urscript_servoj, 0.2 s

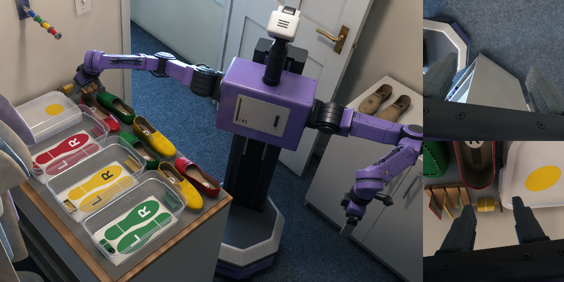R joints 121 135 86 108 -86 -134 117, 134 -744 933, -15 -45 -88, 95 -31 0, 50. L joints 155 80 38 115 -36 -120 -18, 418 379 980, 0 0 -100, 100 0 0, 94. Torso joints 672. Base. Camera 1414 84 2204, -68 -13 -72, -30 95 11
servoj([2.1202, 2.3649, 1.5020, 1.8851, -1.4979, -2.3347, 2.0497]) # right
rq_move(118) # right
servoj([2.7002, 1.3903, 0.6621, 2.0112, -0.6198, -2.0870, -0.3117]) # left
rq_move(0) # left
set_torso([0.672])
set_base([0.000, 0.000, 0.0000])

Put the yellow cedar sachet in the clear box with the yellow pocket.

servoj([2.1672, 2.3373, 1.4816, 1.6795, -1.6668, -2.2129, 1.9274]) # right
servoj([2.6983, 1.3914, 0.6614, 2.0120, -0.6233, -2.0850, -0.3131]) # left
set_torso([0.673])
set_base([0.000, 0.000, 0.0002])
